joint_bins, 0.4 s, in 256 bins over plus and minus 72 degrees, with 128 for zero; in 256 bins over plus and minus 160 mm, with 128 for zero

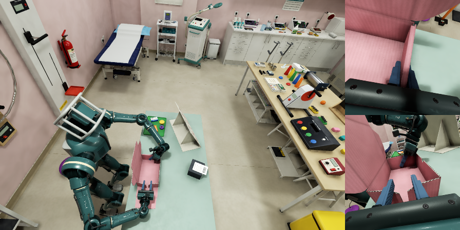R joints 28 49 -45 83 -38 66 -100, 440 -154 857, 2 99 -13, 100 -2 1, 41. L joints 81 12 -108 59 -63 93 42, 437 86 807, -56 1 -83, 2 100 -1, 11. Torso joints 364. Base. Camera 537 -697 2116, 5 71 -70, 100 1 7

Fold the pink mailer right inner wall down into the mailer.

129 131 129 134 128 126 133 100 128 128 128 129 128 128 128 25 128 128 128 128
